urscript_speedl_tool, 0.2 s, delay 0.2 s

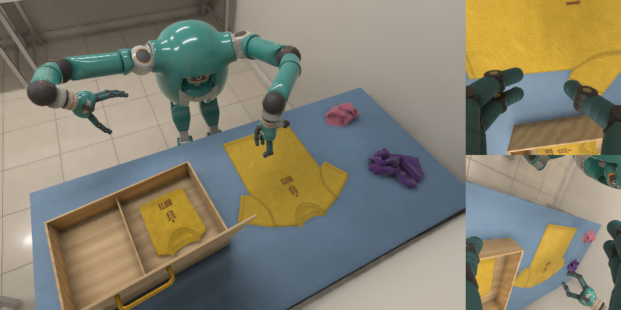R -386 726 680, 56 72 40, 38 -66 65, 126, tips 0 -75 146, 12 74 147, -12 74 147. L 160 821 612, -1 100 -1, 28 -1 -96, 42, tips 0 30 145, 12 -29 146, -12 -29 146. Base. Camera 1030, 4 82 57, 100 -5 0

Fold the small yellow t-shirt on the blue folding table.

speedl(in_tool([-0.196, -0.074, 0.167, -0.02, 0.39, -0.67]), a=5) # right
rq_move(0) # right
set_thumb([0.000, 0.000, 0.000]) # right
set_index([0.000, 0.000, 0.000]) # right
set_middle([0.000, 0.000, 0.000]) # right
speedl(in_tool([0.000, 0.000, 0.000, 0.00, 0.00, 0.00]), a=5) # left
rq_move(169) # left
set_thumb([0.000, 0.000, 0.000]) # left
set_index([0.000, 0.000, 0.000]) # left
set_middle([0.000, 0.000, 0.000]) # left
set_base([0.000, 0.000, 0.00])
